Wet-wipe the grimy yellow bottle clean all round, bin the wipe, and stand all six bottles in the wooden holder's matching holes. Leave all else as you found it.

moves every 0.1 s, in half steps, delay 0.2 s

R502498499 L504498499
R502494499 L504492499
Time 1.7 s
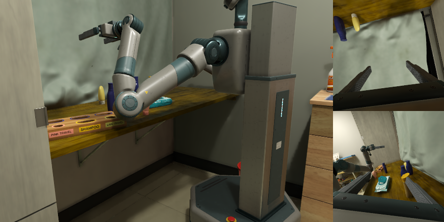C512 R510515668436512424434542562128e627545702 L412480555421516559439491421128e463545478

R502480499e498482499 L504478499e500480500
R502460501e498462499 L502460501e500462500
R504442501e498446501 L502442501e498444499
R504432499e497440503 L502432499e494432498
R504436499e498442501 L504434499e494434498
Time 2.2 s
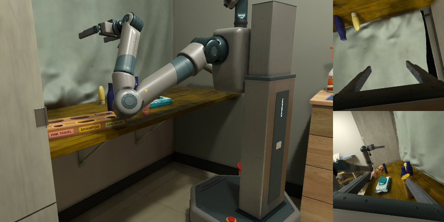C512 R510512668436512424434543562128e627542702 L412477555421516559439492421128e462542478

R502438499e496444501 L504436499e496438499
R502446501e498448499 L504444499e502448501
R502458501e499454496 L502456499e507462504
Re501470496
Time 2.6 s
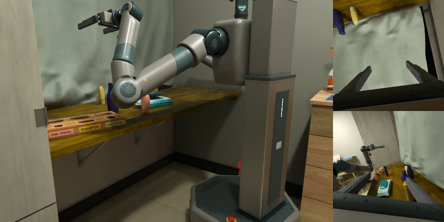C512 R510502668436512424434543562128e627533702 L412467555421516559439492421128e462532478

hold
hold
L504496501
hold
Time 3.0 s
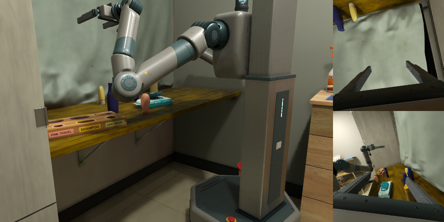C512 R510497668436512424434543562128e627527702 L412462555421516559439492421128e463527479

hold
L502498517500502500469
L500502537502504499500
L499508572503506497500
L501516606502510492500
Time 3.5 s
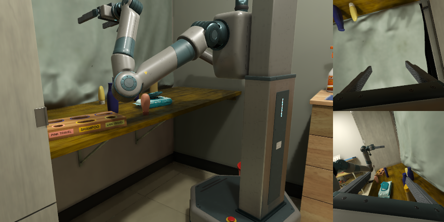C512 R510497668436512424434543562128e627527702 L412462555421516560439492421108e462527479

L511522636498516491500
L522526651495518488500
L531526639492518490500
L535524617490516491500e458396501
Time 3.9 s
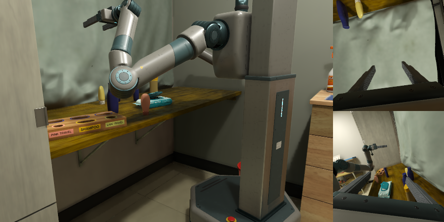C512 R510497668436512424434543562128e627527702 L412464570425518564435494424097e458522480

L538522597488516491500e464402505
L539520585488516493500
L541520577486514492500e462452550
L544522574486514492500e460486578
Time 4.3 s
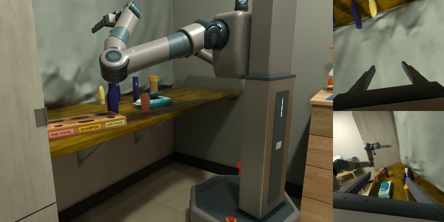C512 R510497668436512424434543562128e627527702 L416469591432525569428495431097e451506481

L546522575484516491500e460506601
L553524579481516493500
L568532593473520491500
L586542610464526488500
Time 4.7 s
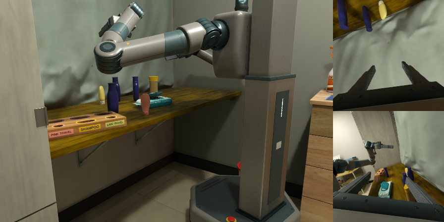C512 R510497668436512424434543562128e627527702 L422473604439534571423493437097e445501491

L602554621456530486500
L612562623448532484500e471454677
L614570616445534483500e481424654
L609574604441534482500e488406631
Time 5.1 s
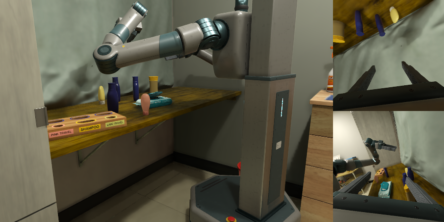C512 R510497668436512424434543562128e627527702 L434479620450550571415488449097e438501516

L604578592439534481500e496404621
L596580582439534481500e506408618
L589580571437534479500e515416620
R502498499e496504499 L584580564437532479500e524422618
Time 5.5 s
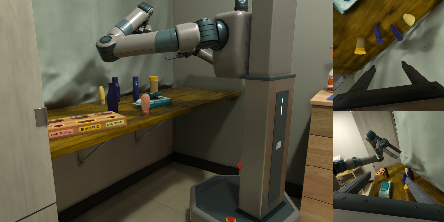C512 R510497668436512424434543562128e627526702 L451492639469576558406484470097e436488540

Re496500499 L579580561440530478500e534430621
L577582560443526481500e544448630
L574586557449522482500e548464623
L566584555456518486500e553486620
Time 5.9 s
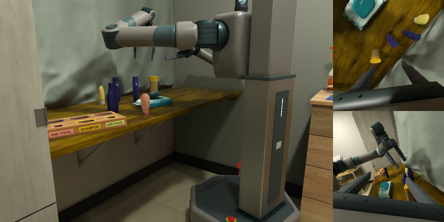C512 R510497668436512424434543562128e627527702 L465505651487594531401489494097e439475560

L552574545468514489500
L539560531477508494500
L523540516
L512524507
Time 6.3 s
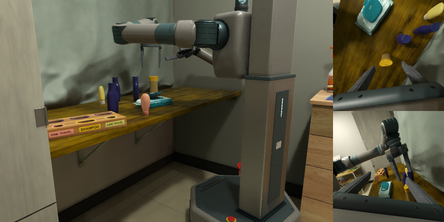C512 R510497668436512424434543562128e627527702 L476519660499600506400498507097e446471579

L504512501
hold
hold
hold
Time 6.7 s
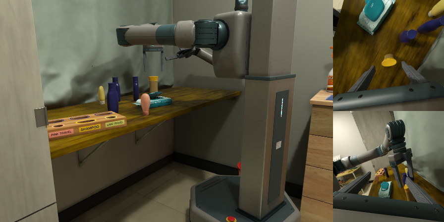C512 R510497668436512424434543562128e627527702 L479525663500600500400500508097e449473584

hold
hold
hold
L501496496
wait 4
L501504498
L499514498500498500500
L497530497
